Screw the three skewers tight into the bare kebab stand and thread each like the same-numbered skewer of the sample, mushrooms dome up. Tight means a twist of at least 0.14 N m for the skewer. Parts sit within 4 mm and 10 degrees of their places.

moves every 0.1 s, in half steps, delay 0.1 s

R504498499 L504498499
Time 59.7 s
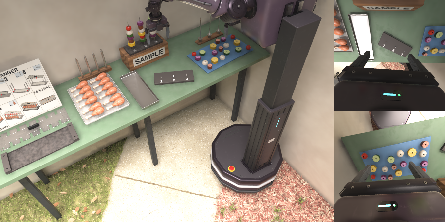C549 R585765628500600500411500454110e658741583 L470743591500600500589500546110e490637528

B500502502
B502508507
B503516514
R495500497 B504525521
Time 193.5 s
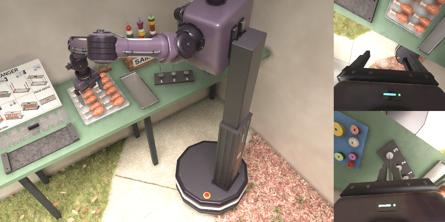C549 R509777586500600500458500409014e564686630 L394742482500600500559500580110e440636434

R502500499501414502500
R502500499501396502500
R504498499500392500500
R502498499500392500500e486484502
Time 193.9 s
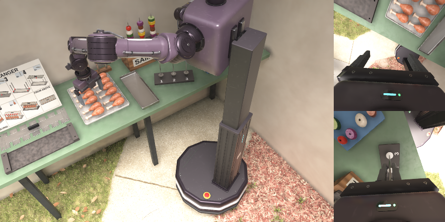C549 R509777586500600500521500402014e563684630 L394742482500600500559500581110e441637434

R502500499500392500500
R502500501502392499500
R502498499500392500500
R502498499500390500500
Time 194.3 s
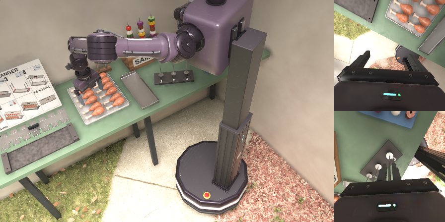C549 R509777586500600500587500450014e561681630 L394742482500600500559500581110e441636434

R504500501500392500500e488484501
R504500499500392500500
R502498499500392500500
R502498499500392500500
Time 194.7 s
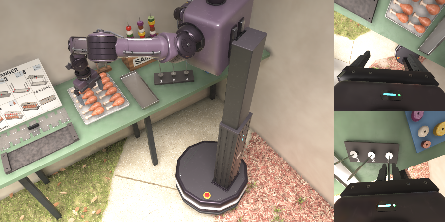C549 R509777586500600500595500531014e560678631 L394742482500600500559500581110e441636434

R502500499500392500500e490486503
R504500501500392500500
R504498501500392500500
R502498499500392500500e490484503
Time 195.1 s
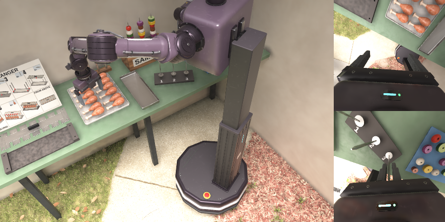C549 R509777586500600501541499591014e558676631 L394742482500600500559500581110e440636434

R502500499500394500500
R502500499500392500500
R502498499500392500500e488480501
R504498501500392500500
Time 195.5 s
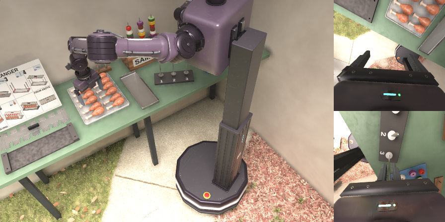C549 R509777586500600501460499592014e556673631 L394742482500600500559500581110e441636434

R502500501500392500500
R502500499500392500500
R502498499500400500500e485480500
R504500499499438498500
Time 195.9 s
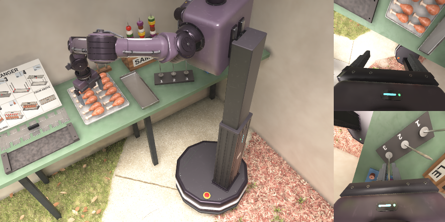C549 R509777586500600501406499533014e554669631 L394742482500600500559500581110e440636434

hold
R502498501500498500500
R502498501501500502486
hold
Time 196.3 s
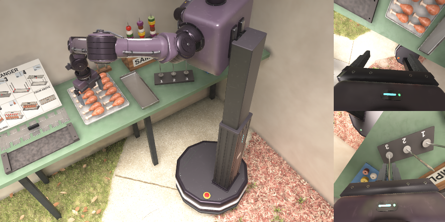C549 R509776586500600501401500515014e552667631 L394742482500600500559500581110e440636434

hold
hold
hold
hold
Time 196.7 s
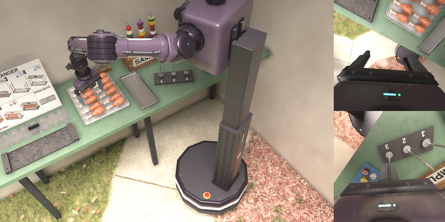C549 R509776586500600501401500516005e552667631 L394742482500600500559500581110e440636434

R502500499498508501500
R502500499498546501500
R504500499500588500500
R502500499501604502500
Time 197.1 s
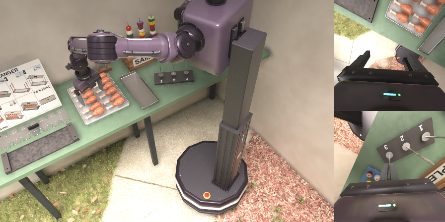C549 R509777586500600501408500539005e553668631 L394742482500600500559500581110e440636434

R502500499499608502500
R502500499501608502500e511514503
R502500499501608502500
R502500501501608502500
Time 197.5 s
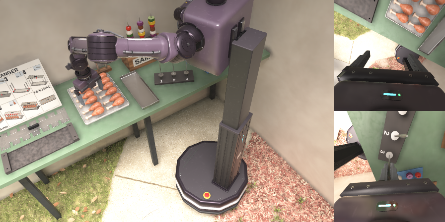C549 R509777586501600500467500594005e555672631 L394742482500600500559500581110e440636434

R502500501501608502500e508512500
R501500502501610502500
R501500502501608502500
R501500502501608502500
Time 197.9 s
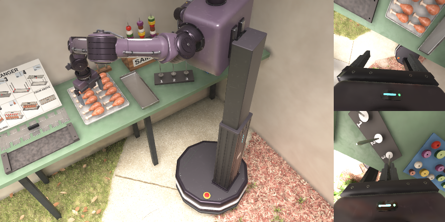C549 R509777585501600500548500588005e558675631 L394742482500600500559500581110e441636434

R502500501502608501500e504512499
R503500503502608501500
R503500503502608501500
R503500503502608499500e502510499
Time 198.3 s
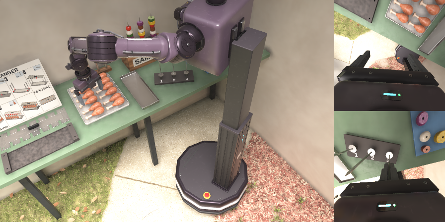C549 R509777585500600500597500524005e560678631 L394742482500600500559500581110e440636434

R503500503500608500500
R503500503500608500500
R503500503500608500500
R504500501500608500500e501510498
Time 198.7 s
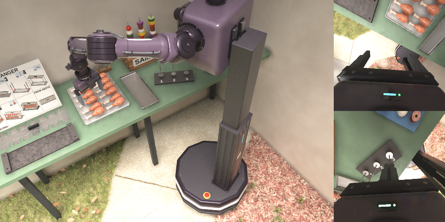C549 R509777585500600500583500444005e561681630 L394742482500600500559500581110e440636434

R502500501500608500500
R502500501500608500500
R502500501501608502500e501506498
R501500502501610502500
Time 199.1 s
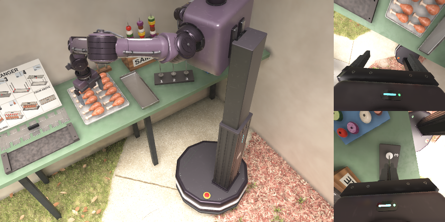C549 R509777586500600500515500401005e563684630 L394742482500600500559500580110e440636434

R501500502501602502500
R501500502500562500500
R501500502500520500500
hold
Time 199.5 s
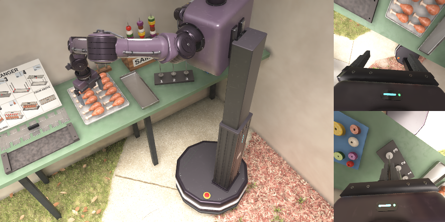C549 R509777585500600500457500410005e564685630 L394742482500600500559500581110e440636434

hold
R502500501500500500500
hold
hold
hold
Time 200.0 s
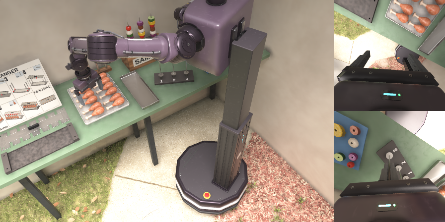C549 R509777585500600500456500410005e564685630 L394742482500600500559500581110e440636434

R502500501500498500521 L504496501
hold
hold
hold
hold
